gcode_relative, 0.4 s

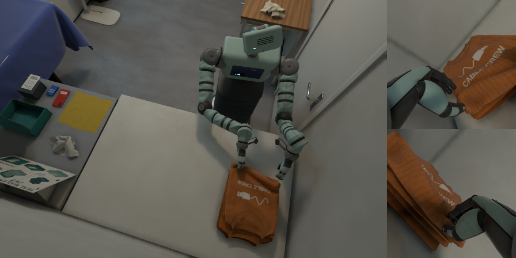R 689 28 82, 38 -1 -93, 93 -2 38, 3, tips 13 33 103, 18 49 105, 3 49 105. L 716 210 183, 8 -1 -100, -99 14 -8, 30, tips 13 -18 105, 18 -61 105, 3 -61 106. Base. Camera 1067 -180 1315, -41 -6 -91, -17 99 1

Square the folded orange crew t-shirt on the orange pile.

T1 G91 G1 X-0.1 Y-0.5 Z0.3 A0.0 B0.0 C0.0 S36.8
T1 M100 (thumb) -1.9 -35.8 8.2
T1 M100 (index) 1.2 28.8 5.6
T1 M100 (middle) -0.3 22.1 3.3
T2 G91 G1 X0.0 Y0.0 Z0.0 A0.0 B0.0 C0.0 S34.9
T2 M100 (thumb) 0.0 1.0 0.0
